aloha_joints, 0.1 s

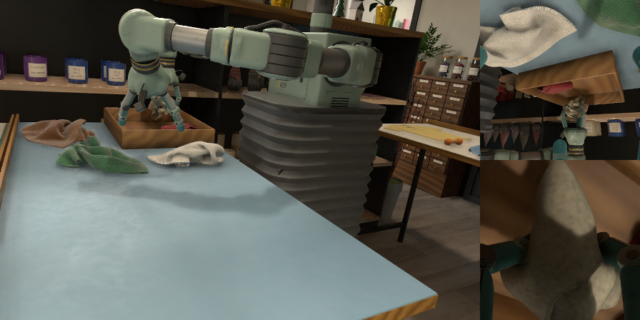R joints 92 69 -90 119 -125 111 105, 404 -356 84, 0 0 -100, 2 100 0, 35, tips 0 -27 147, 22 12 147, -20 12 146. L joints 92 25 -88 63 -84 104 7, 556 66 152, -30 -57 -77, 94 -6 -32, 142, tips 0 82 147, 71 -41 147, -71 -41 147. Torso joints 285. Base. Camera 805 972 320, -47 -84 -28, -88 46 10
[1.598, 0.441, -1.530, 1.095, -1.462, 1.820, 0.118, 1.00, 0.000, 0.082, 0.147, 0.071, -0.041, 0.147, -0.071, -0.041, 0.147, 1.612, 1.209, -1.578, 2.079, -2.175, 1.936, 1.834, 0.24, 0.000, -0.027, 0.147, 0.022, 0.012, 0.147, -0.020, 0.012, 0.146, 0.285, 0.000, 0.000, 0.000]

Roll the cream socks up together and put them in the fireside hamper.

[1.598, 0.442, -1.530, 1.095, -1.462, 1.820, 0.118, 1.00, 0.000, 0.082, 0.147, 0.071, -0.041, 0.147, -0.071, -0.041, 0.147, 1.594, 1.214, -1.579, 2.088, -2.180, 1.919, 1.847, 0.23, 0.000, -0.027, 0.147, 0.021, 0.012, 0.147, -0.019, 0.011, 0.146, 0.285, 0.000, 0.000, 0.000]
